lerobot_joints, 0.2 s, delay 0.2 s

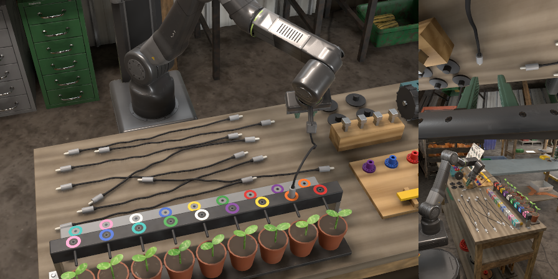R joints -37 41 58 27 97 48, 459 356 88, -48 21 -85, -22 -97 -11, 30. Torso joints 279. Base. Camera 1504 -178 1056, -71 18 -68, 26 97 -1
{"j1.pos": -37.1, "j2.pos": 41.4, "j3.pos": 57.7, "j4.pos": 27.2, "j5.pos": 96.9, "j6.pos": 47.9, "grip.pos": 28, "t1.pos": 278.7, "forward.pos": 0.0, "left.pos": 0.0, "turn_left.pos": 0.0}

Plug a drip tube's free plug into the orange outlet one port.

{"j1.pos": -38.3, "j2.pos": 46.4, "j3.pos": 56.4, "j4.pos": 31.9, "j5.pos": 96.8, "j6.pos": 57.6, "grip.pos": 28, "t1.pos": 278.8, "forward.pos": -0.1, "left.pos": -0.1, "turn_left.pos": 0.0}
